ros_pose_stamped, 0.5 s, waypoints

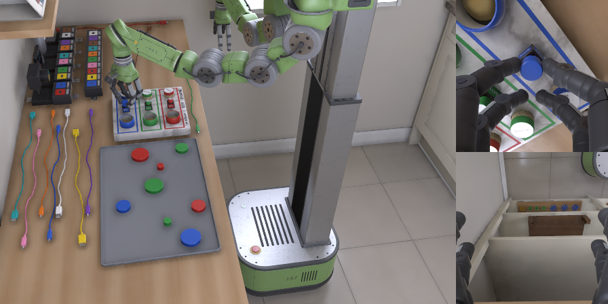R 188 -543 -4, 0 0 -100, 0 100 0, 126, tips 18 -74 147, 18 74 147, -18 74 147, -18 -74 147. L 603 -52 68, 0 0 -100, 74 -67 0, 17, tips 19 16 147, 18 -17 147, -18 -11 145, -18 12 145. Base. Camera 551 1483 1157, -15 -74 -66, -98 17 3
right_pose: {position: {x: 0.1875, y: -0.5429, z: -0.0043}, orientation: {x: 0.000, y: -1.000, z: -0.001, w: 0.001}}
right_gripper: {position: 0.1261}
right_thumb: {thumb_x: 0.0184, thumb_y: -0.0738, thumb_z: 0.1467}
right_index: {index_x: 0.0184, index_y: 0.0737, index_z: 0.1467}
right_middle: {middle_x: -0.0184, middle_y: 0.0737, middle_z: 0.1467}
right_ring: {ring_x: -0.0184, ring_y: -0.0737, ring_z: 0.1467}
left_pose: {position: {x: 0.6026, y: -0.0525, z: 0.0676}, orientation: {x: -0.914, y: -0.405, z: 0.001, w: 0.002}}
left_gripper: {position: 0.0173}
left_thumb: {thumb_x: 0.0187, thumb_y: 0.0159, thumb_z: 0.1467}
left_index: {index_x: 0.0184, index_y: -0.0174, index_z: 0.1468}
left_middle: {middle_x: -0.0184, middle_y: -0.0110, middle_z: 0.1447}
left_ring: {ring_x: -0.0184, ring_y: 0.0121, ring_z: 0.1450}
base: {forward: 0.0000, left: 0.0000, turn_left: 0.000}

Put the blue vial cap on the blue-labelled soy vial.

right_pose: {position: {x: 0.1876, y: -0.5421, z: -0.0039}, orientation: {x: 0.000, y: -1.000, z: 0.000, w: 0.000}}
left_pose: {position: {x: 0.6078, y: -0.0574, z: 0.0676}, orientation: {x: -0.801, y: -0.599, z: -0.002, w: 0.001}}
left_gripper: {position: 0.0286}
left_thumb: {thumb_x: 0.0187, thumb_y: 0.0232, thumb_z: 0.1468}
left_index: {index_x: 0.0184, index_y: -0.0242, index_z: 0.1470}
left_middle: {middle_x: -0.0184, middle_y: -0.0197, middle_z: 0.1457}
left_ring: {ring_x: -0.0184, ring_y: 0.0212, ring_z: 0.1460}
base: {forward: 0.0000, left: 0.0001, turn_left: 0.000}
